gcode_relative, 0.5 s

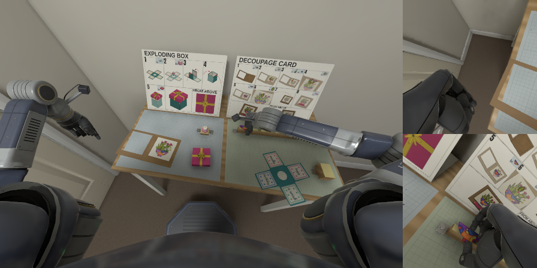R 502 -224 35, 0 0 -100, 99 -15 0, 13, tips 17 27 106, 18 65 108, 7 44 64, -10 42 57, -22 41 52. L 408 440 101, -37 -38 -85, -60 -60 53, 0, tips 21 -44 80, 17 -47 124, 6 -44 74, -10 -40 66, -22 -38 60. Base. Head 0 56. Camera 104 1 581, 56 0 -83, 0 -100 0

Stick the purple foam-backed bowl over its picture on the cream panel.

T1 G91 G1 X-19.4 Y64.0 Z35.6 A0.1 B0.1 C-0.9 S0.0
T1 M100 (thumb) 1.0 1.9 0.2
T1 M100 (index) 0.5 -2.2 -0.1
